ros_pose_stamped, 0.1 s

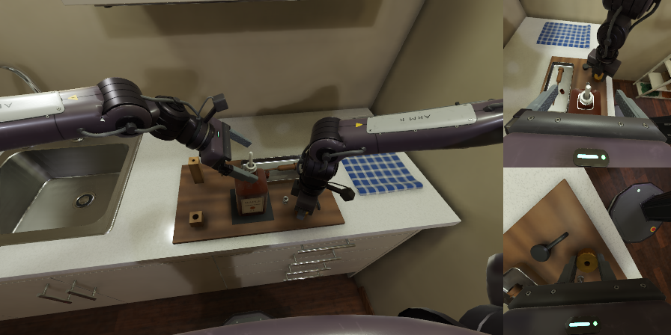R 424 -202 42, 0 0 -100, -87 49 0, 38. L 480 -46 229, 0 -75 -66, -100 0 0, 110. Base. Camera 134 -11 610, 64 -8 -76, -12 -99 0
right_pose: {position: {x: 0.4245, y: -0.2021, z: 0.0421}, orientation: {x: 0.506, y: -0.863, z: -0.001, w: 0.001}}
right_gripper: {position: 0.0380}
left_pose: {position: {x: 0.4797, y: -0.0463, z: 0.2291}, orientation: {x: 0.642, y: -0.645, z: 0.294, w: 0.292}}
left_gripper: {position: 0.1097}
base: {forward: 0.0000, left: 0.0000, turn_left: 0.000}

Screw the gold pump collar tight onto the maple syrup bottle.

right_pose: {position: {x: 0.4249, y: -0.2006, z: 0.0783}, orientation: {x: 0.521, y: -0.854, z: -0.001, w: 0.001}}
right_gripper: {position: 0.0284}
left_pose: {position: {x: 0.4792, y: -0.0295, z: 0.2121}, orientation: {x: 0.638, y: -0.639, z: 0.303, w: 0.305}}
base: {forward: 0.0000, left: -0.0002, turn_left: 0.000}
